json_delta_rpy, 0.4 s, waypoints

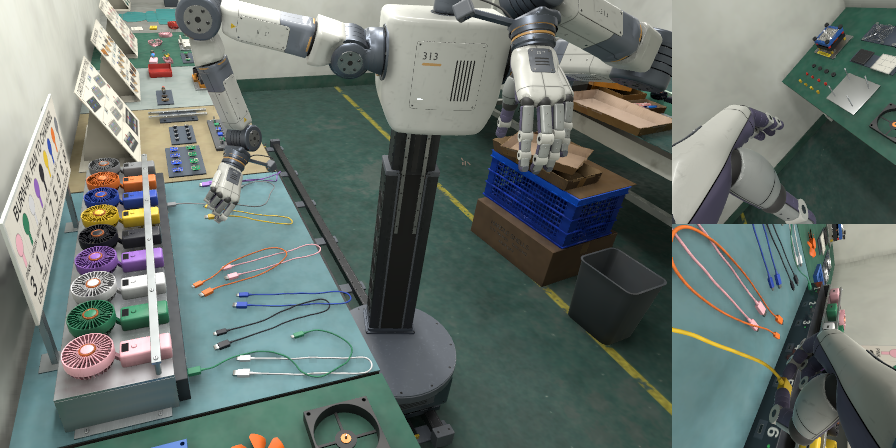R 174 -554 91, 13 -56 -82, 97 25 -1, 4, tips 17 33 106, 18 60 108, 7 45 62, -10 43 56, -22 42 51. L 607 -15 498, 0 0 -100, -100 0 0, 96, tips 15 12 123, 21 -106 124, 4 -106 125, -13 -107 122, -28 -104 102. Base. Camera 1285 -321 791, -84 6 -54, 4 100 5

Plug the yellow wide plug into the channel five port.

{"right": {"position": {"x": 68.7, "y": -34.6, "z": -55.8}, "rotation": {"roll": 0.4, "pitch": -0.3, "yaw": 1.6}, "grip": 0.00, "thumb": {"thumb_x": 1.9, "thumb_y": 16.2, "thumb_z": -8.4}, "index": {"index_x": 3.6, "index_y": -16.7, "index_z": -10.8}, "middle": {"middle_x": 0.0, "middle_y": 0.0, "middle_z": -0.1}, "ring": {"ring_x": -0.2, "ring_y": -0.6, "ring_z": 0.2}, "little": {"little_x": 0.4, "little_y": 0.0, "little_z": 0.0}}, "left": {"position": {"x": 0.0, "y": -0.5, "z": -0.3}}}
